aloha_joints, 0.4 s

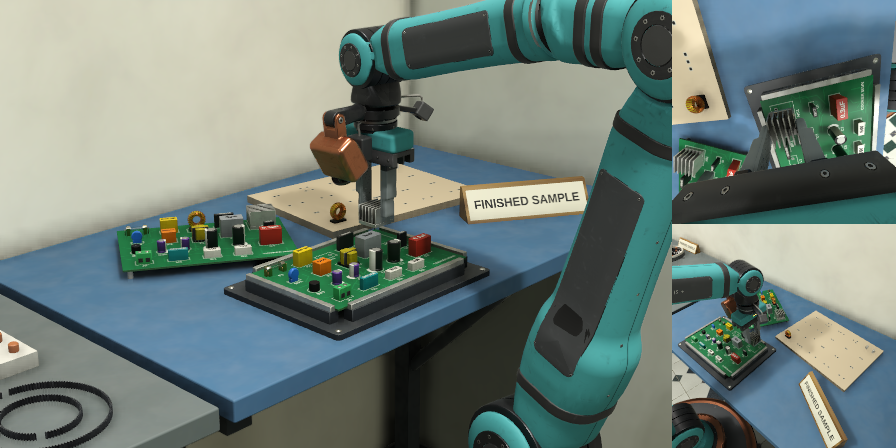R joints 15 -24 129 0 75 -99, 394 -87 82, 0 0 -100, -100 9 0, 34. Base. Camera -585 1161 601, 61 -72 -33, -77 -64 -1
[0.254, -0.415, 2.244, -0.005, 1.314, -1.732, 0.31, 0.000, 0.000, 0.000]

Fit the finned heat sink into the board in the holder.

[0.254, -0.407, 2.281, -0.005, 1.269, -1.732, 0.27, 0.000, 0.000, 0.000]
